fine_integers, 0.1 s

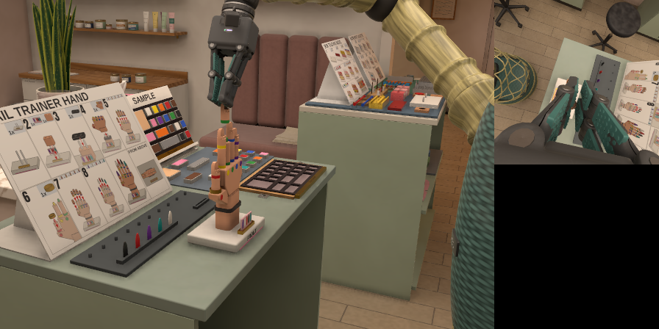R 637 -68 297, 8 41 -91, 99 -15 2, 8. Camera 367 899 481, 21 -93 -30, -97 -23 2
63730,-6807,29745,-21472,-18452,-4903,801

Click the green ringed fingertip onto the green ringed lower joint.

63531,-6920,28359,-21391,-18490,-4848,0
